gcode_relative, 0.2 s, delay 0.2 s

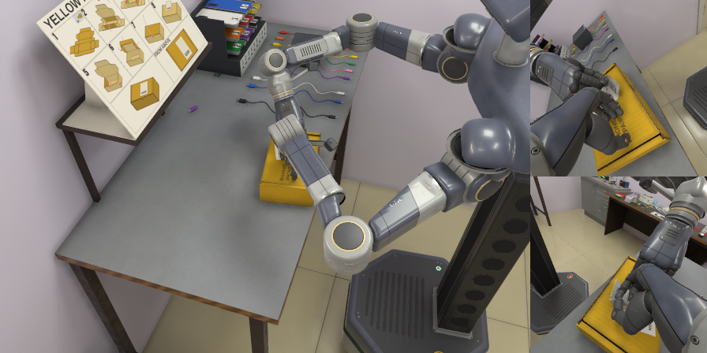R 455 -45 95, -36 -8 -93, -26 97 2, 0, tips 17 38 108, 19 49 109, 7 45 63, -10 43 56, -22 41 51. L 462 64 84, 1 7 -100, -3 100 7, 35, tips 15 -22 124, 21 -70 125, 4 -72 125, -12 -73 121, -28 -75 109. Base. Camera 319 954 1005, 17 -67 -73, -97 -23 -2

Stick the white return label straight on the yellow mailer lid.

T1 G91 G1 X0.9 Y1.4 Z1.2
T2 G91 G1 X0.0 Y0.0 Z0.0 A0.0 B0.0 C0.0 S46.8
T2 M100 (index) -0.7 -1.7 -0.4
